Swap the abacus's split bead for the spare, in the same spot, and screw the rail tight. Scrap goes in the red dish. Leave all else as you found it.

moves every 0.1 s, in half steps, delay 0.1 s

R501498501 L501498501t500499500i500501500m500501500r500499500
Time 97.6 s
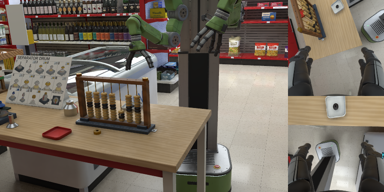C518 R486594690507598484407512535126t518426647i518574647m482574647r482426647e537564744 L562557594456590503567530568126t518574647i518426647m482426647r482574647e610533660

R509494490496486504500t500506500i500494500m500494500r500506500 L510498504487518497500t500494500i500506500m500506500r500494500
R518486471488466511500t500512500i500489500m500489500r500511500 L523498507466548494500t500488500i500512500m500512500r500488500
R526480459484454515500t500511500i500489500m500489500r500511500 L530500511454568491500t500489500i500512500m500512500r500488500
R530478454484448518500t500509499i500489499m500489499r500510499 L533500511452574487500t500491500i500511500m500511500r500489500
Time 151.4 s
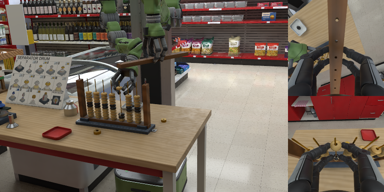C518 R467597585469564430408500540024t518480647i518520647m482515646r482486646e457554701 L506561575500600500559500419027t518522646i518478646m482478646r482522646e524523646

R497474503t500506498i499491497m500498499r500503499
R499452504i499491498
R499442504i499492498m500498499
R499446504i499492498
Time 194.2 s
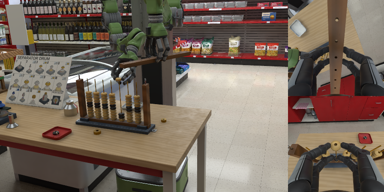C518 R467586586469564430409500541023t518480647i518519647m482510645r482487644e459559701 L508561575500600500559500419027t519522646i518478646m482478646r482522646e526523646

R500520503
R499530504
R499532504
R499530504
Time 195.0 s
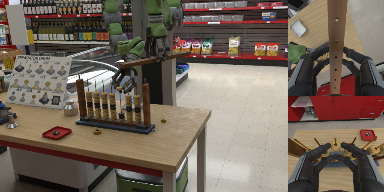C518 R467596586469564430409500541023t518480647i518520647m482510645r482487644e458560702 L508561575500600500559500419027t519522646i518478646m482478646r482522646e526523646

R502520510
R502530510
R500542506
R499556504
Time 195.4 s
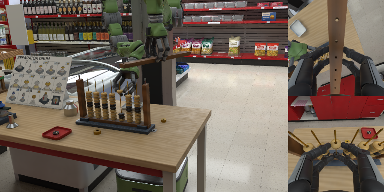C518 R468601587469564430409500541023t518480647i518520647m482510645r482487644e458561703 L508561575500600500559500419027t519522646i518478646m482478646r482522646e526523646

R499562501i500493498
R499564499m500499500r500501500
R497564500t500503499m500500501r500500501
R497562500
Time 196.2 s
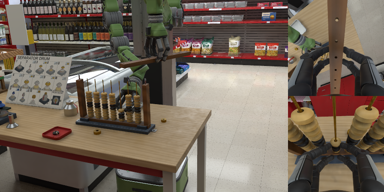C518 R468624588468564430409500541019t518483646i518517646m482511645r482487645e459562700 L508561575500600500559500419027t519522646i518478646m482478646r482522646e526523646

Rt500498500m500501500r500499500
Rt500498500i500502500m500502501r500497500
Rt500498500i500502500m500503501
Ri500503500m500502500
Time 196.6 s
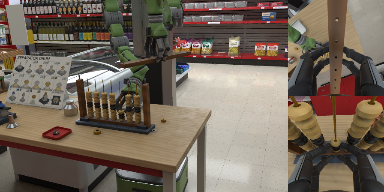C518 R468625588469564430409500541021t518480646i518518646m482512645r482486645e459563700 L508561575500600500559500419027t519522646i518478646m482478646r482522646e526523646

hold
Rt500501500
Ri500504501
hold
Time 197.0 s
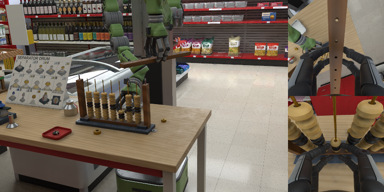C518 R468625588469564430409500541022t518480646i518518646m482513645r482484645e459562700 L508561575500600500559500419027t519522646i518478646m482478646r482522646e526523646

Ri500504501
hold
R497496503i500505501 L493498505500504500500
R502488513 L464500511500520500500
R504478525e498504509 L429504517500538500500e472484507
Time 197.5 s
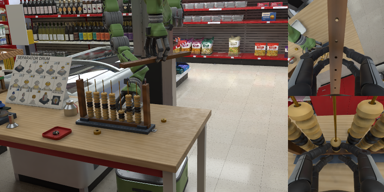C518 R468625588469564430409500541022t518480646i518519646m482513645r482484645e459563700 L508561575500600500558500419027t519522646i518478646m482478646r482522646e526523646

R499476550508498497500i500501501m500503501r500498500e484516542 L409506521499548499500e462480509
R487476572517496493500t500497500m500508501r500495501e474520557 L404506524499552499500e459486507
R458484586529496491500t500494500i500503500m500511501r500491501e467516559 L404508527500554500500
R434488586539494489500m500510501r500492501 L407506524499554501500
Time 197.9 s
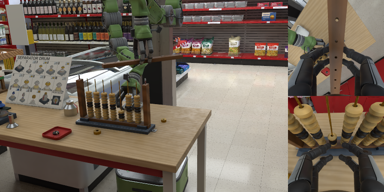C518 R467621597471569434408500540027t518480646i518523647m482516646r482483646e456566709 L491563579501600500529500404027t519522646i518478646m482478646r482522646e518520648

R422496585547492486500 L408508523499554501500
R419496583549492484500r500497500 L409510521499554501500
R416496580549490484500t500499500 L412512521500552503500
R416498580549490484500 L420514520501548501500
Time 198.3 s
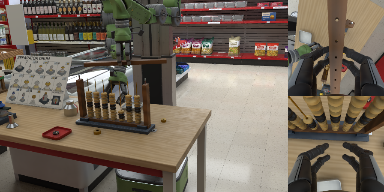C518 R452620615481588457406497534035t518475646i518525647m482525646r482475647e449566718 L471565583501600500489500401027t519522646i518478646m482478646r482522646e509519648

R418500577547490483500 L439518518500538500500
R425506573544492483500 L456522514499526501500
R440514559536494486500 L476524509499514501500
R456522544526496491500 L495522503499506501500
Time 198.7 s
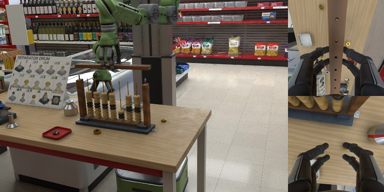C518 R435620632495599487403499526036t518474646i518526647m482526647r482474646e445564717 L457569586501600500461501408027t519522646i518478646m482478646r482522646e502518648

R474528523515496495500 L503514503
R491528510507498498500
R499518504
Li501533485m501530487r501469486
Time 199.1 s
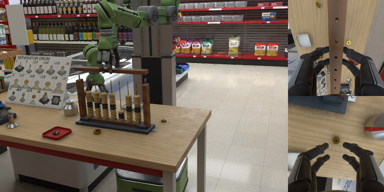C518 R429626638501600499403501523036t518474646i518526647m482526647r482474646e443563715 L455573586500600500459500409027t519522646i518478646m482478646r482522646e501520648

hold
hold
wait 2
R503498500 L503498503
hold
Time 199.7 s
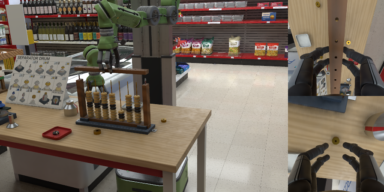C518 R429627638500600500403500523036t518474646i518526647m482526647r482474646e443563715 L456573586500600500459500409027t519522646i518478646m482478646r482522646e501521648

hold
L503496503
hold
L503500503
L500510503
L500520503
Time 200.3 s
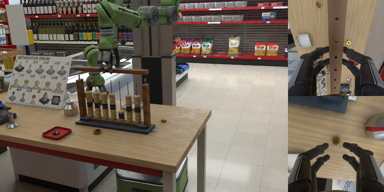C518 R429627638500600500403500523036t518474646i518526647m482526647r482474646e443563714 L456573587500600500459500409027t519522646i518478646m482478646r482522646e502521648

L500522503
L501522501
L501516501
L501512501
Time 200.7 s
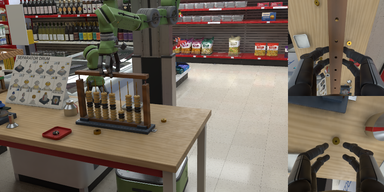C518 R429627638500600500403500523036t518474646i518526647m482526647r482474646e443563714 L456578586500600500459500409027t519522646i518478646m482478646r482522646e502523648

L500508503
L499504501
L502502504
L505500507
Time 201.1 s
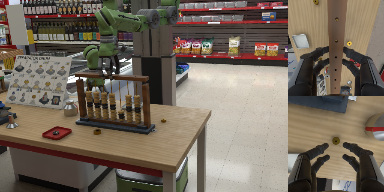C518 R429627638500600500403500523036t518474646i518526647m482526647r482474646e443563714 L455580586500600500459500409027t519522646i518478646m482478646r482522646e501524648

L503500503
L501500499
L503500503t499477490i501533484m501530487r501469486
L505498507
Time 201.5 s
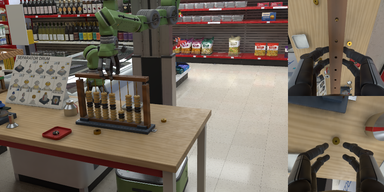C518 R429627638500600500403500523036t518474646i518526647m482526647r482474646e443563714 L455581586500600500459500409027t519522646i518478646m482478646r482522646e502525648

L503498503
L501498499
L503498503
L505498507
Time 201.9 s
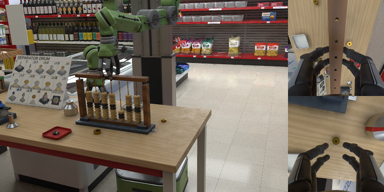C518 R429627638500600500403500523036t518474646i518526647m482526647r482474646e443563714 L455581586500600500459500409027t518522646i518478646m482478646r482522646e502525648

L503498503
L500500500
L501498501
L502498507
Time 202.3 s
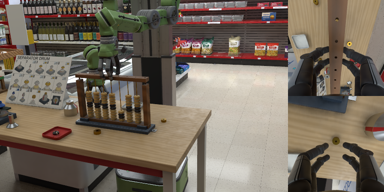C518 R429627638500600500403500523036t518474646i518526647m482526647r482474646e443563714 L455581586500600500459500409027t518522646i518478646m482478646r482522646e502525648

L503498505
hold
L501500501
hold
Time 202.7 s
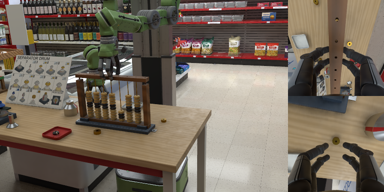C518 R429627638500600500403500523036t518474646i518526647m482526647r482474646e443563714 L456581586500600500459500409027t518522646i518478646m482478646r482522646e502525649

hold
hold
L503504503
L502510504
L502512504
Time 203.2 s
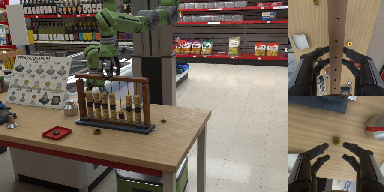C518 R429627638500600500403500523036t518474646i518526647m482526647r482474646e443563714 L456582586500600500459500409027t518522646i518478646m482478646r482522646e502525648

L501510501t500482493i500526489m500524491r500476490
L503506503t500494499i500509498m500508498r500491498
Lt500501500i500499500m500499500r500501500
Lt500501500i500499500m500499500r500501500
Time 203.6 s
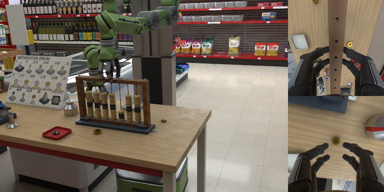C518 R429627638500600500403500523036t518474646i518526647m482526647r482474646e443563714 L456584586500600500459500409029t518523647i518478647m482477646r482523646e502526648

Lt500501500i500498500m500498500r500501500
Lt500502500i500498500m500498500r500501500
Lt500504500i500495500m500495500r500504500
Lt500505500m500496500r500505500
Lt500503500r500504500
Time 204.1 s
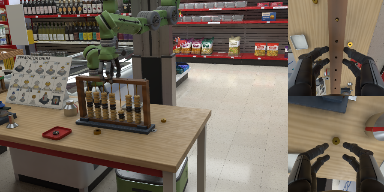C518 R429627638500600500403500523036t518474646i518526647m482526647r482474646e443563714 L456584587500600500459500409038t518527647i518473647m482473647r482526646e502527649

hold
hold
hold
L501474501
L504452504500498500500t500497500i500503500m500503500r500497500
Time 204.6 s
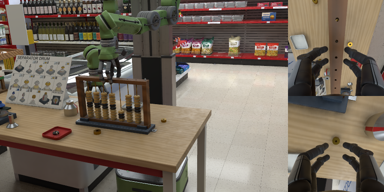C518 R429627638500600500403500523036t518474646i518526647m482526647r482474646e443563714 L456584587500600500459500409042t518529647i518471647m482471647r482529647e502527649

L523442510500484500500t500496499i500505499m500505499r500495499
L551450518500468500500t500489497i500516496m500516496r500484496
L579466525500448500500t500497499i500503499m500503499r500497499
L600486532500434500500t500502501i500497501m500497501r500502501
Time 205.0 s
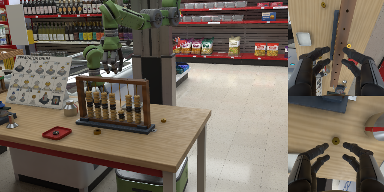C518 R429627638500600500403500523036t518474646i518526647m482526647r482474646e443563714 L462573589500600499474499403026t518522645i518480645m482480645r482520645e505524651

L608508529503426500500r500507502
L606526522503422500500
L598548510501420499500
L588568500501420499500
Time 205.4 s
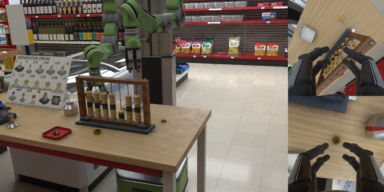C518 R430627638500600499403500523036t518474646i518526647m482526647r482474646e443563714 L484575594499600499528500404035t518526647i518474646m482475646r482526646e518532659

L575586491501424499500e533552511
Re500494497 L567594485501426499500
L563598483501428499500
L561598482500430500500
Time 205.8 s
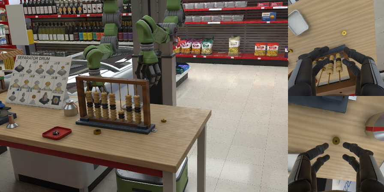C518 R429627638500600500403500523036t518474646i518526647m482526647r482474646e443563714 L500594591500600500575500434036t518526647i518474647m482475646r482526646e525543663

L559600485497434500500
L553598488497440500500
L539588492499456499500
L524572494499472499500
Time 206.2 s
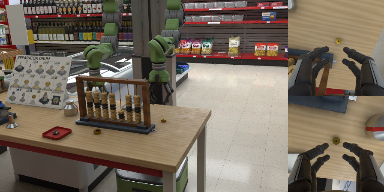C518 R430627638500600499403500523036t518474646i518526647m482526647r482474646e443562714 L511615588500600501596500474036t518526647i518474647m482475646r482526646e530553663

L511554499497486500500
L503540503
L501520501
hold
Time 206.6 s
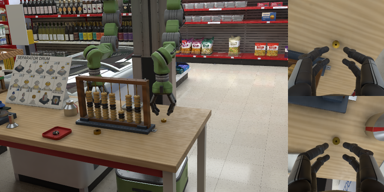C518 R429627638500600500403500523036t518474646i518526647m482526647r482474646e443562714 L513626588500600500599500483036t518526647i518474647m482475646r482526646e531556663

L500500503
hold
R500502503 L499502501
R500518503 L499516501
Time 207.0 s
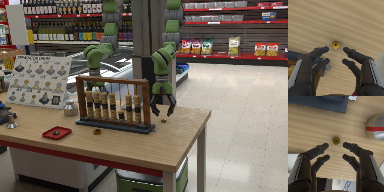C518 R430627638500600500403500523036t518474646i518526647m482526647r482474646e443562714 L514627588500600500598500483036t518526647i518474647m482475646r482526646e531556663

R499534504 L497534503
R497538503501500501500 L497540503
R499532501t500502500i500499500m500499500r500501500 L499532501500500500500t500499500i500501500m500501500r500499500
R501524501t500503500i500494499m500495499r500505499 L500524503t500496499i500505499m500505499r500496499
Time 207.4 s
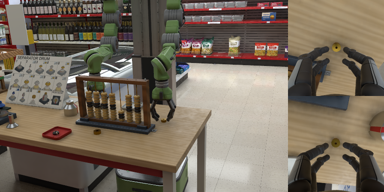C518 R429634638500600501403500523036t518474646i518526647m482526647r482474646e443563714 L513634588500600500598500483036t518526647i518474647m482475646r482526646e531557662

R501514501t500501500i500499500m500499500r500501500 L500514503t500499500i500501500m500501500r500499500
R500506503 L500506503
hold
hold
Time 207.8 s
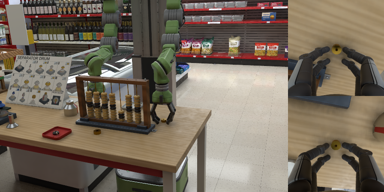C518 R429637638500600500403500523032t518476646i518524647m482524646r482476646e443564713 L513637588500600500598500483032t518524647i518476646m482476646r482524646e530557661

Rt500502500i500497500m500498500r500502500 Lt500497500i500502500m500502500r500498500
Rt500508500i500495500m500492500r500508500 Lt500492500i500508500m500508500r500493500
Rt500510500i500495500m500490500r500510500 Lt500497500i500502500m500502500r500498500
Rt500504500i500495500m500495500r500505500 Lt500496498i500507498m500507498r500494498
Rt500499500i500499500m500495500r500505500 Lt500492497i500512496m500511496r500489496
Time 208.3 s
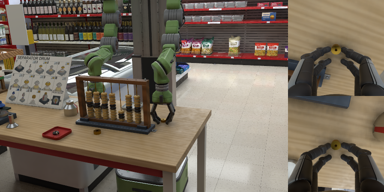C518 R429637638500600500403500523023t518481647i518521647m482519647r482481647e443564713 L513637588500600500598500483024t518519647i518480647m482480646r482520646e530557661

Rt500503498i500493497m500496498r500504498 Lt500489496i500516495m500515495r500485495
Rt500509497i500488495m500491496r500509496
Rt500512496i500484494m500488495r500512495
Ri500486495 Lr500498500
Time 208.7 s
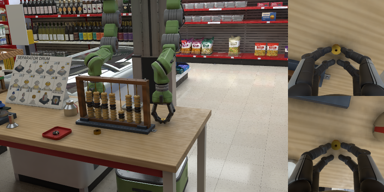C518 R429637638500600500403500523021t518482646i518519646m482512645r482488645e443564714 L513637588500600500598500483020t518518646i518482646m482493642r482508642e530557661

Ri500485495
hold
hold
R500482503 L501478501
R500462503 L501456501500498500500
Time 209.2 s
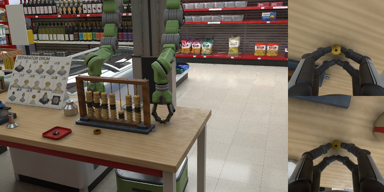C518 R429637638500600500403500523020t518483646i518519646m482506643r482494643e443564713 L513637588500600500598500483020t518518646i518482646m482494642r482508642e530557661

R502440504 L500432500500488500500
R503426505500498500500 L503414500500476500500
R506412508500496500500 L505398497500458500500
R508404512501494499500 L507388495503442500500
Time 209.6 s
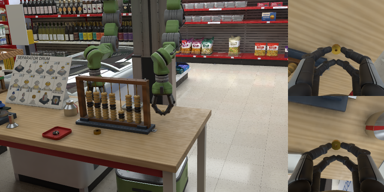C518 R429625639500600500403500523020t518483646i518519646m482506643r482494643e443562715 L513624587500600499600500491020t518518646i518482646m482494642r482507642e531556663

R505398507501494499500 L507384495503434500500
R501396496500492500500 L507386495500430500500
R494398479500492500500 L505386497500428500500
R485404463503492500500 L504386498503428500500
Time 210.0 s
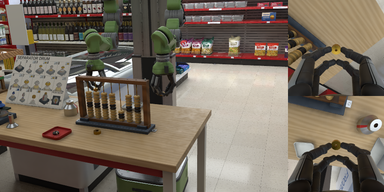C518 R430604639500600499402500518020t518483646i518519646m482506643r482494643e443557715 L515600586500600499593500536020t518518646i518482646m482494642r482507642e531551661

R477414448503492500500 L500390494503428500500
R471420437500492500500 L491398486503424500500
R469428430500492500500 L474412475500420500500
R467436428500492500500 L459432461500420500500
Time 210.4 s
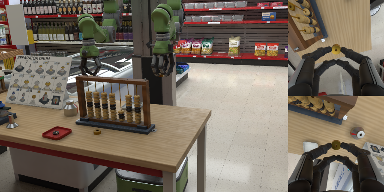C518 R426586629500600500401500512020t518483646i518519646m482506643r482494643e440546701 L515578585500600500562500579020t518518646i518482646m482494642r482507642e530541656

R469444435500494500500 L449462452500428500500
R472452441499494501500 L443486447500436500500
R477466453 L449504455500450500500
R484478464497496500500 L460510467499464501500
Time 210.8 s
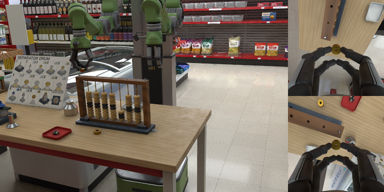C518 R420574614500600501400500507020t518483646i518519646m482506643r482494643e436534686 L505569574501600500513499599020t518518646i518482646m482494642r482507642e524534644

R490496481 L478518486499480501500
R495508493 L491520498499492501500
R500508500 L500514503497498500500
hold
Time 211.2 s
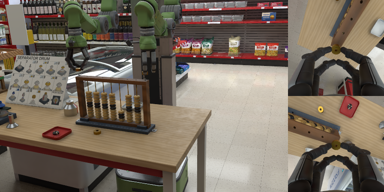C518 R417573608500600500400500506020t518483646i518519646m482506643r482494643e434532681 L499573569500600501494499600020t518518646i518482646m482494642r482507642e521536638

hold
Re502452504 Le502464507
hold
hold
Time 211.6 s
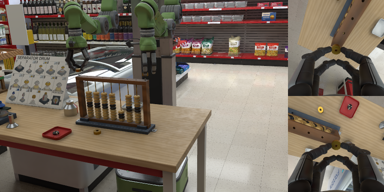C518 R417573608500600500400500506020t518483646i518519646m482506643r482494643e434532681 L499574569501600500494500600020t518518646i518482646m482494642r482507642e521534639

hold
Re502452504 Le500480500
L500498503
R502500504 L499500504
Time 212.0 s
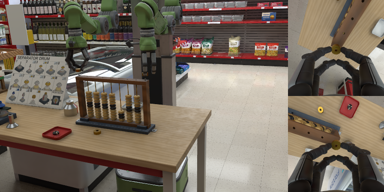C518 R417573608500600500400500506020t518483646i518519646m482506643r482494643e434532681 L499574569500600500494500600020t518518646i518482646m482494642r482507642e521531640

R503506505 L500508506
R503512505 L500512506
R502514504e499500499 L500514506
R500512503e497496497 L500512503
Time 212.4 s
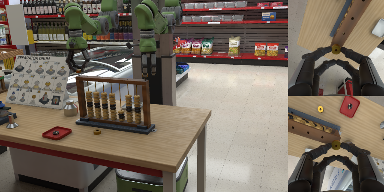C518 R417575608500600500400500506020t518483646i518519646m482506643r482494643e434534681 L499575569500600500494500600020t518518646i518482646m482494642r482507642e521531641

R500512503500500500500e497498497 L500510503
R500510503e497498497 L502510504
R500506503e499494499 L500506503e499504499
R506502502500526500500 L500502500501526501500
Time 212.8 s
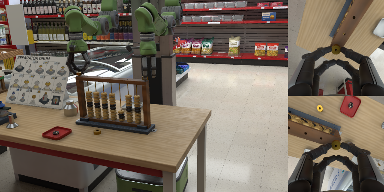C518 R417578608500600500400500506020t518483646i518519646m482506643r482494643e435533682 L499578569500600500494500600020t518518646i518482646m482494642r482507642e521533642

R513500501500574500500 L498500493501574501500
R517500496500608500500 L496500489500608500500
R515500492500620500500 L494498489499622501500
R512498489500622500500 L490498491499622501500t500491497i500515494
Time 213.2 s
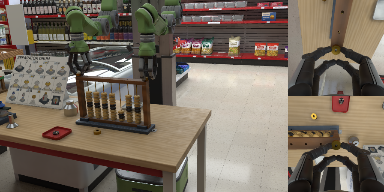C518 R419578607500600500413500549020t518483646i518519646m482506643r482494643e435535681 L498579567500600500539500592020t518518646i518482646m482494642r482507642e521530640

R508498488500622500500 L487498494500622500500
R503500487499622501500 L484498497499622499500
R501500487499622501500 L483498498499622499500e488472492
R498498487500622500500 L483498504500622500500e491468495
